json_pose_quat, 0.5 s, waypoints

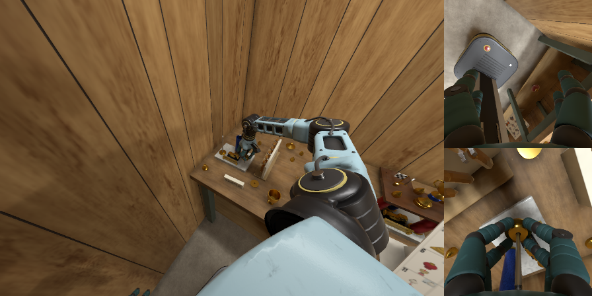R 434 -521 848, 0 0 -100, 26 97 0, 11, tips 20 -13 130, 19 15 131, -19 17 131, -19 -16 131. L 240 171 793, 11 -37 -92, 67 -65 34, 112, tips 19 66 131, 19 -66 131, -19 -66 131, -19 66 131. Base. Head -42 45. Camera 113 -56 1458, 53 -47 -71, -67 -74 0
{"right": {"position": [0.434, -0.521, 0.848], "rotation": [0.000, 0.132, 0.991, 0.001], "gripper": 0.011, "thumb": [0.020, -0.013, 0.130], "index": [0.019, 0.015, 0.131], "middle": [-0.019, 0.017, 0.131], "ring": [-0.019, -0.016, 0.131]}, "left": {"position": [0.240, 0.171, 0.793], "rotation": [0.198, 0.909, 0.366, -0.020], "gripper": 0.112, "thumb": [0.019, 0.066, 0.131], "index": [0.019, -0.066, 0.131], "middle": [-0.019, -0.066, 0.131], "ring": [-0.019, 0.066, 0.131]}, "base": [0.000, 0.000, 0.000], "head": [-0.731, 0.784]}

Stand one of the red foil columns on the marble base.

{"right": {"position": [0.433, -0.521, 0.848], "gripper": 0.039, "thumb": [0.018, -0.027, 0.131], "index": [0.019, 0.027, 0.131], "middle": [-0.019, 0.027, 0.131], "ring": [-0.019, -0.027, 0.131]}}
